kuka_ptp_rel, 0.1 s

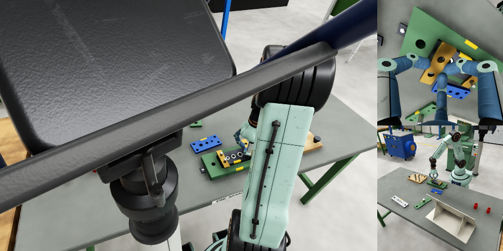R joints 35 7 124 11 41 -133, 291 -206 77, 1 2 -100, 0 100 2, 20, tips 0 -25 133, 11 10 130, -10 10 130. Torso joints 175. Base. Camera -119 210 759, 64 -25 -73, -33 -94 3

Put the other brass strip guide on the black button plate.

PTP_REL {A1 0.30, A2 0.66, A3 -0.49, A4 0.59, A5 0.56, A6 -0.92}
GRIP(5.3)
